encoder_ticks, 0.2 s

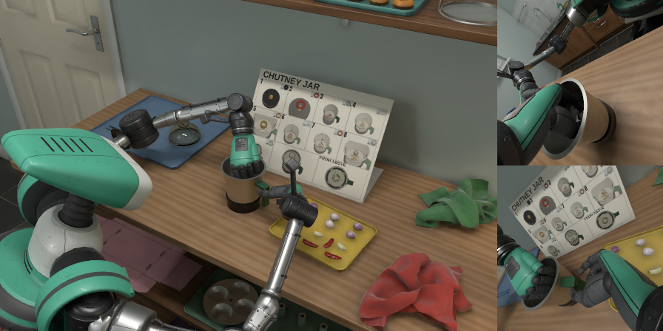R joints 104 45 -57 91 110 -61 57, 637 -35 94, -35 84 -41, 93 25 -28, 20, tips 15 22 124, 15 71 125, 7 43 74, -10 40 66, -21 39 59. L joints 127 29 -77 70 128 -92 -73, 604 52 69, 11 -9 -99, 50 87 -2, 7, tips 16 -31 124, 16 -61 125, 7 -45 63, -10 -42 56, -22 -41 51. Torso joints 36. Base. Camera 160 -889 878, 36 73 -58, 90 -44 0
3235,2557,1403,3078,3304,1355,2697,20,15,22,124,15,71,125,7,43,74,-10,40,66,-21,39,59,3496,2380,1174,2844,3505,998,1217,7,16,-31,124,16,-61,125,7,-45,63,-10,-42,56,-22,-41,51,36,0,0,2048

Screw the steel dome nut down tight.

3234,2557,1403,3079,3304,1355,2697,20,15,22,124,15,71,125,7,43,73,-10,40,66,-21,39,59,3493,2329,1186,2770,3512,911,1114,0,16,-40,122,17,-51,122,7,-45,63,-10,-42,56,-21,-41,52,37,0,0,2048
